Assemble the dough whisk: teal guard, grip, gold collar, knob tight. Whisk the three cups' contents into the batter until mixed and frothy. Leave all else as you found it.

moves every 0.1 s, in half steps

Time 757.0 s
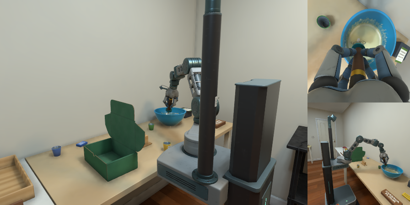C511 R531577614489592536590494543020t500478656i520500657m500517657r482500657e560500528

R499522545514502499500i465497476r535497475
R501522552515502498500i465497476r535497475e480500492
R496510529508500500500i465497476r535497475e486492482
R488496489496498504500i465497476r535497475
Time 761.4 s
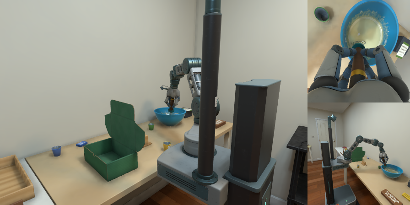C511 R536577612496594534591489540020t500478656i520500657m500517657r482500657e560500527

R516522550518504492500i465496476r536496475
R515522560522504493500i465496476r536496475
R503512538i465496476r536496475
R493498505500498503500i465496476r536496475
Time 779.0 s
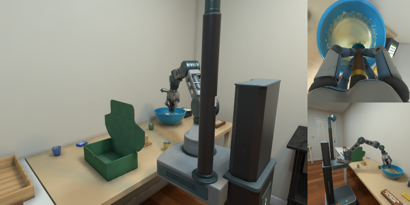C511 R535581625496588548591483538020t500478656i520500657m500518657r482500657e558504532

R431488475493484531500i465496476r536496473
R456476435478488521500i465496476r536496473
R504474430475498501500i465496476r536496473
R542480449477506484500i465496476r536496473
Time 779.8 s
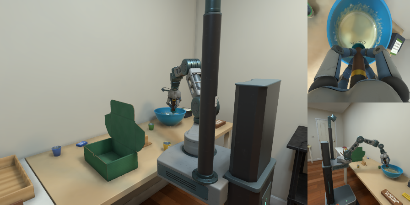C511 R540579620503590543591480536020t500479656i520500657m500518657r482500657e559502529

R458524581528494514500i465496476r536496473
R426514549515486528500i465496476r536496473
R425496494497484530500i465496476r536496473
R448482447481486524500i465496476r536496473e511468456
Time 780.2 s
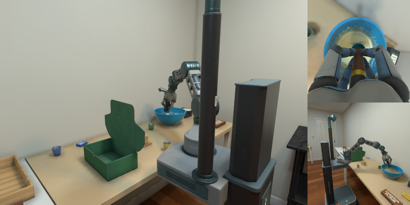C511 R527581625485587547590493543020t500478656i520500657m500518657r482500657e559505533

R494478427475494507500i465496476r536496473e509460446
R535482432474502487500i465496476r536496473
R562494470486510474500i465496476r536496473
R573506515503514467500i465496476r536496473
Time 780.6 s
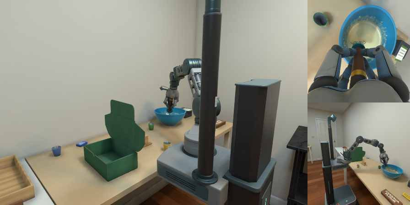C511 R535578614495593536591489541020t500479656i520500657m500518657r482500657e561501528

R555518561520512475500i465496476r536496473
R523524591531506490500i465496476r536496473
R474522588530496509500i465496476r536496473
R438514562519488523500i465496476r536496473
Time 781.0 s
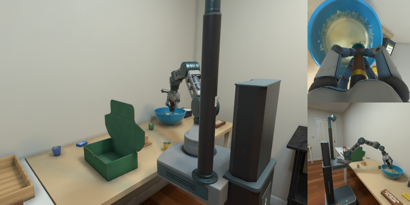C511 R536582630498585552591480536020t500478656i520500657m500518657r482500657e558506533

R425502508503486527500i465496476r536496473
R439494457486486525500i465496476m500469479r536496473
R480484427475492510500i465496476r536496473
R530480422470502491500i465496476r536496473e500456443
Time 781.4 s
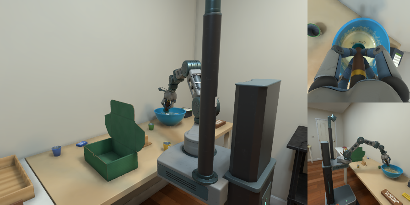C511 R528580620486589543590494543020t500479656i520500657m500518657r482500657e560504531

R563488455480510474500i465496476r536496473e487466452
R580498495496516466500i465496476r536496473
R564510545514514472500i465496476r536496473
R536520582528508485500i465496476r536496473
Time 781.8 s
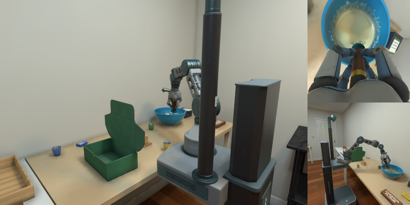C511 R542580622506589544591477534020t500479656i520500657m500518657r482500657e559503530

R491520587527498503500i465496476r536496473
R449514565521490519500i465496476r536496473
R427502515505486527500i465496476r536496473
R432494465488486525500i465496476r536496473
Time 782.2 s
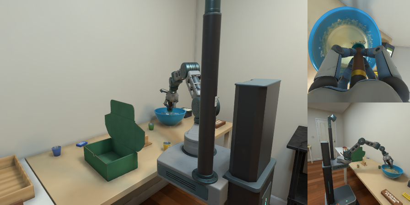C511 R532582630493585552591485538020t500478656i520500657m500517657r482500657e558507534

R469486431475490512500i465496476r536496473
R512482416467498497500i465496476r536496473
R554484438475508480500i465496476r536496473
R575494477489514468500i465496476r536496473
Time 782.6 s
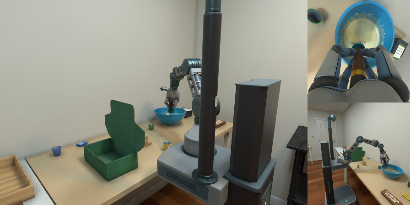C511 R537578615498593537591486539020t500478656i520500657m500518657r482500657e560501528

R568510529509514470500i465496476r536496473
R546520569523510481500i465496476r536496473e472508501
R504520582527500497500i465496476r536496473
R459514571523490516500i465496476r536496473
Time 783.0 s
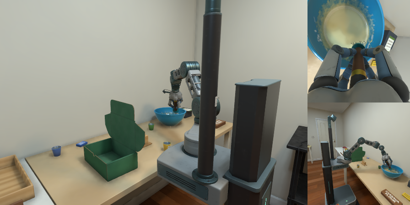C511 R543581627508586550591473533020t500478656i520500657m500518657r482500657e557505532

R428504526508486527500i465496476r536496473
R422496475491484530500i465496476r536496473
R456482433477490519500i465496476r536496473
R497474411466496504500i465496476r536496473
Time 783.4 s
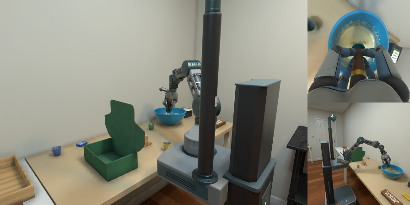C511 R531579620491590543591490541020t500478656i520500657m500518657r482500657e560504531

R536474428470504486500i465496476r536496473
R565484462483512471500i465496476r536496473
R567504515503514470500i465496476r536496473
R551522557519510476500i465496476r536496473
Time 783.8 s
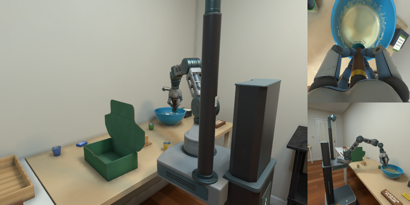C511 R543577615508593537591478535020t500478656i520500657m500518657r482500657e558501527

R511528580527502495500i465496476r536496473
R465524579526492513500i465496476r536496473
R431510540514486526500i465496476r536496473e501496484
R420496492497484533500i465496476r536496473
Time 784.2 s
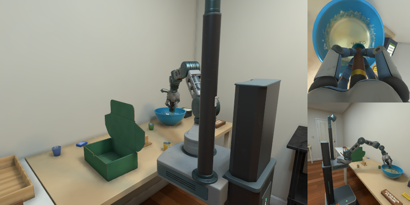C511 R535581626497588548591482537020t500478656i520500657m500517657r482500657e558505532

R444480443480486525500i465496476r536496473
R479470416469492513500i465496476r536496473
R521474433473500494500i465496476r536496473
R554486468485508478500i465496476r536496473
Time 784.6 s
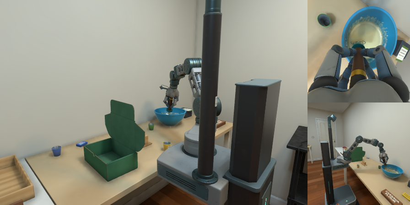C511 R534576611493594533590492542020t500478656i520500657m500518657r482500657e562501527

R561506510499512472500i465496476r536496473
R554520541513512474500i465496476r536496473
R520528570524504489500i465496476r536496473
R480528582529496507500i465496476r536496473
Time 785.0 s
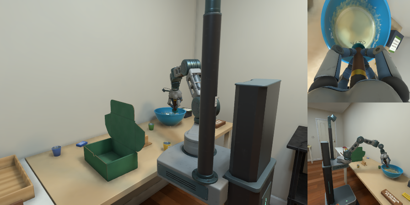C511 R542580621506590543591477535020t500478656i520500657m500518657r482500657e558502529

R442516552517488523500i465496476r536496473
R427500503500486530500i465496476r536496473
R457480455485490519500i465496476r536496473
R498470428476498503500i465496476r536496473
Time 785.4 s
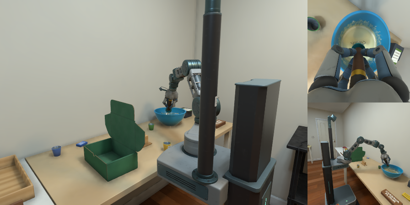C511 R531578618490591541590491542020t500478656i520500657m500518657r482500657e560503530

R524476447480502492500i465496476r536496473e496466451
R529488477491504489500i465496476r536496473
R522482482507504493500i465496476r536496473
R510462466518502498500i465496476r536496473
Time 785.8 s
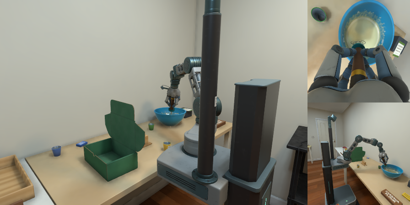C511 R536574611496592539591487540020t500478656i520500657m500518657r482500657e562499524

R504438466516500501500i465496476r536496473
R502430483i465495476r536496473
R500452500i465495476r536496473
R499480504i465495476r536496473
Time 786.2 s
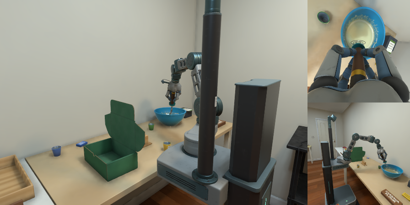C511 R537562606496590544591485539020t500478656i520500657m500518657r482500657e564493515

Ri465495476r536496473
Ri465495476r536496473
Ri465495476r536496473
Ri465495476r536496473
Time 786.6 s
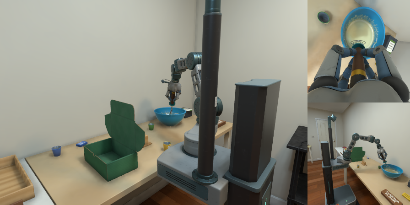C511 R537562607496590544591485539020t500478656i520500657m500518657r482500657e564493515

Ri465495476r536496473
Ri465495476r536496473
Ri465495476r536496473
R500496503i465495476r536496473
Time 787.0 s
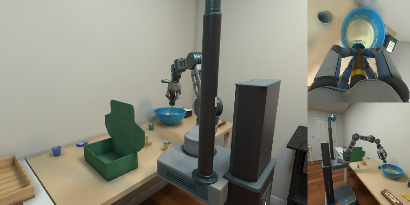C511 R537562607496590544591485539020t500478656i520500657m500518657r482500657e564493515

R500474503i465495476r536496473
R500450503i465495476r536496474
R499432504i465495476r536496474
R497426500499502501500i465495476r536496473
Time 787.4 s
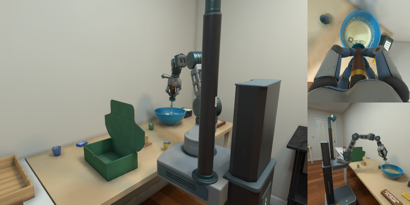C511 R536551606496590544591485539020t500478656i520500657m500518657r482500657e564493514

R488428481496504504500i465495476r536496473
R475438456492506506500i465495476r536496474
R458456427488506510500i465495476r536496474
R445476409485510511500i465495476r536496474
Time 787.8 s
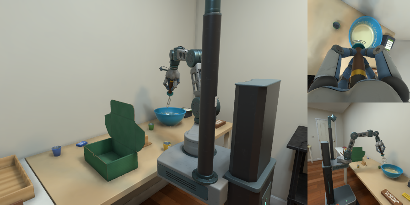C511 R530539594493592538593493535020t500478656i520500657m500518657r482500657e563490509

R440494402482512511500i465495476r536496473e491480432
R433506401479512511500i465495476r536496473e493486442
R431516404479512508500i465495476r536496474
R425520404478512507500i465495476r536496474
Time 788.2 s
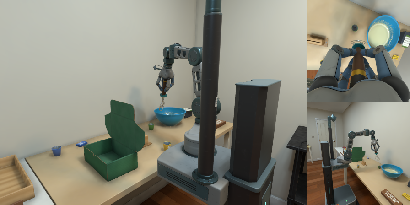C511 R516539573490596527596503527020t500478656i520500657m500518657r482500657e564488500

R419522405478512504500i465495476r536496474
R424522406479512502500i465495476r536496474
R422524407479514500500i465495476r536496474
R421524406480514498500i465495476r536496474
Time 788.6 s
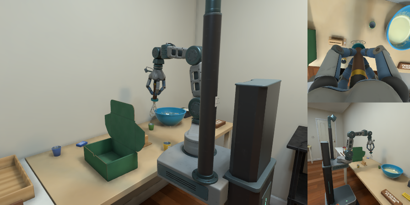C511 R500543552492599514599506515020t500479656i520500657m500518657r482500657e560487496

R419524407481514497500i465495476r536496474
R422522407484514494500i465495476r536496474
R424526409484514491500i465495476r536496474
R427530414485512489500i465495476r536496474
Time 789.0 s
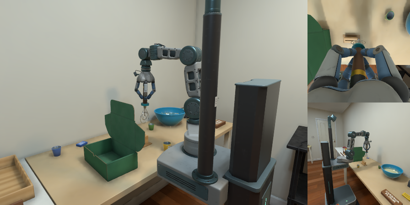C511 R484547532498600504600501504020t500479656i520500657m500518657r482500657e552487496

R448540439490516493500i465495476r536496474
R470550462493516499500i465495476r536496474e462506503
R488554484i465495476r536495474e476506503
R497544497i465495476r536495474
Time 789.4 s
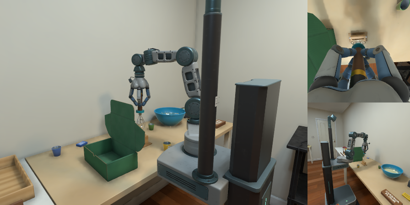C511 R478556524501600500600499496020t500479656i520500657m500518657r482500657e547488497

R499526501i465495476r536495474
Ri465495476r536495474
R503502506i465495476r536495474
Ri465495476r536495474
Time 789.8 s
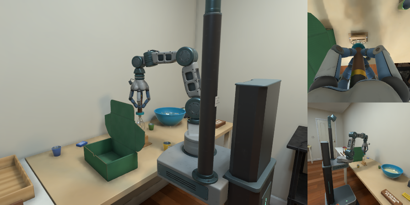C511 R478558524500600500600500496020t500479656i520500657m500518657r482500657e547488498

Ri465495476r536495474
Ri465495476r536495474
Ri465495476r536495474
Ri465495476r536495474
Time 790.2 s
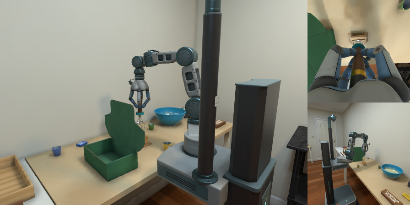C511 R478558524500600500600500496020t500479656i520500657m500518657r482500657e547488498

Ri465495476r536495474
Ri465495476r536495474
Ri465495476r536495474
R501506501500498500500i465495476r536495474
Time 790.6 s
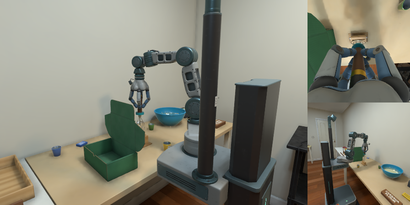C511 R478558524500600500600500496020t500479656i520500657m500518657r482500657e547488498

R504510501500494500500i465495476r536495474
R504512501500490500500i465495476r536495474
R504514501500490500500i465495476r536495474
R504514501500494500500i465495476r536495474
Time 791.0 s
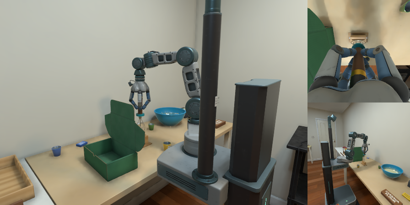C511 R479560524500600500600500502020t500479656i520500657m500518657r482500657e548488497

R503514503i465495476r536495474
R502512504i465495476r536495474
R500514503i465495476r536495474
R500514503i465495476r536495474
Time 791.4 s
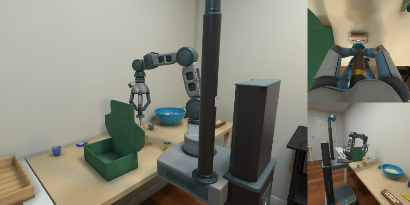C511 R479563524500600500600500503020t500479656i520500657m500518657r482500657e548488497

R501514501i465495476r536495474
R503512503i465495476r536495474
R503512503i465495476r536495474
R502514504i465495476r536495474
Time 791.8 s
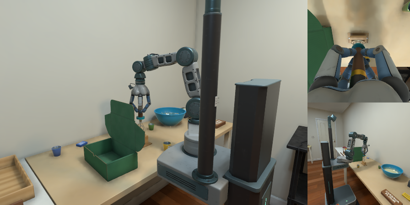C511 R479565523500600500600500502020t500479656i520500657m500518657r482500657e547488498

R500514503i465495476r536495474
Ri465495476r536495474
Ri465495476r536495474
Ri465495476r536495474
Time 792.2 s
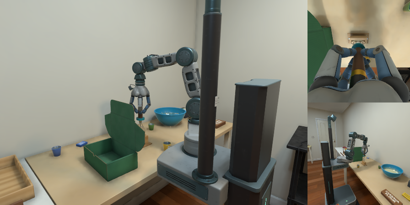C511 R479566523500600500600500502020t500479656i520500657m500518657r482500657e547488498

R502502504i465495476r536495474
Ri465495476r536495474
Ri465495476r536495474
Ri465495476r536495474
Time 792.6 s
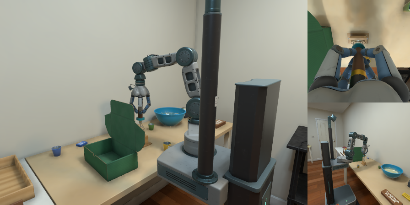C511 R479566524500600500600500502020t500479656i520500657m500518657r482500657e547488498

R501502501i465495476r536495474
Ri465495476r536495474
Ri465495476r536495474
R503502503i465495476r536495474
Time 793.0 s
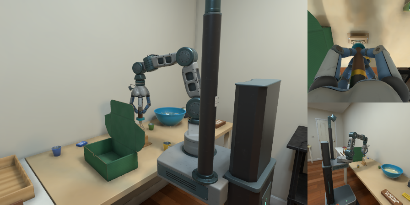C511 R479566523500600500600500502020t500479656i520500657m500518657r482500657e547488498

Ri465495476r536495474
Ri465495476r536495474
Ri465495476r536495474
R500508503i465495476r536495474
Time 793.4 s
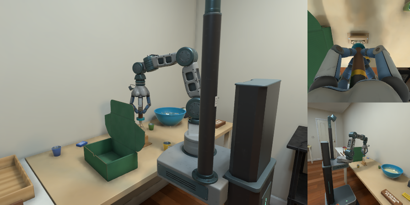C511 R479567523500600500600500502020t500479656i520500657m500518657r482500657e547488498

R500516503i465495476r536495474
R501528501i465495476m500469480r536495474
R500534500i465495476r536495474
R499536501i465495476r536495474
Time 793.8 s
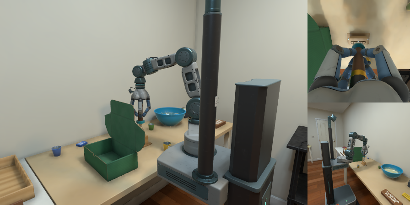C511 R479572523500600500600500502020t500479656i520500657m500518657r482500657e546488498

R497534500i465495476r536495474
R499526499i465495476r536495474
R499520499t500518491i469497480m500473483r532497478
R500512500t500508497i486498493m500488494r514498493
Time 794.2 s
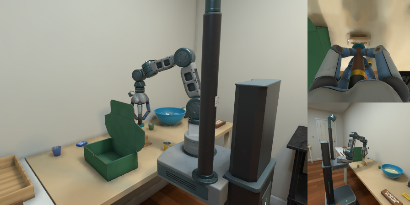C511 R478577523501600500600499502020t500478656i521500657m500518657r482500657e545489499

Rt500499500i501500500m500501500r499500500
Rt500497500i503500500m500503500r497500500
Rt500496500i504500500m500504500r496500500
Rt500491500i509500500m500512500r489500500
